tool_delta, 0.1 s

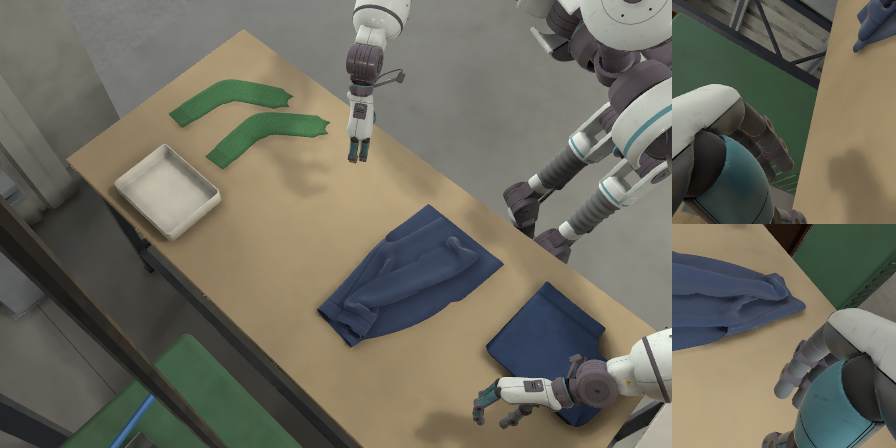R 41 1504 1074, 0 100 0, -22 0 -98, 36, tips 21 30 153, 30 86 154, 5 86 155. L 330 1544 338, -39 84 -38, 91 32 -25, 40, tips 21 -28 153, 30 -88 155, 6 -88 155. Base. Camera 1677, -2 88 48, 100 2 0

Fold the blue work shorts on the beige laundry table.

R500500500t500500500i500499500m500500500 L502491515497503489501t500500500i500500500m500500500 B500500500
